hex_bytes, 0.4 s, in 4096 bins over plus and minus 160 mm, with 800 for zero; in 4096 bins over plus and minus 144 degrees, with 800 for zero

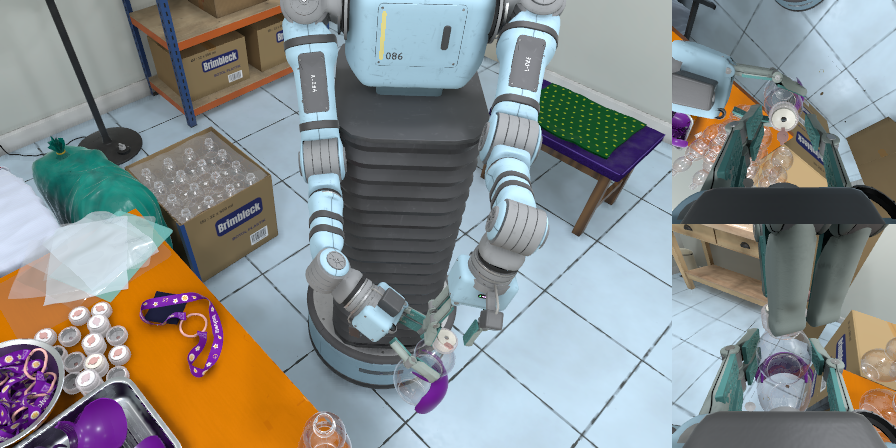R 171 770 412, 79 40 -47, -44 -17 -88, 61. L 186 700 418, -21 97 -8, 98 21 -8, 54. Camera 943, 0 73 68, 100 -1 0

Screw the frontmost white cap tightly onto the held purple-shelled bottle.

80080080080080080093B7FC8077368037FD6CA8C9
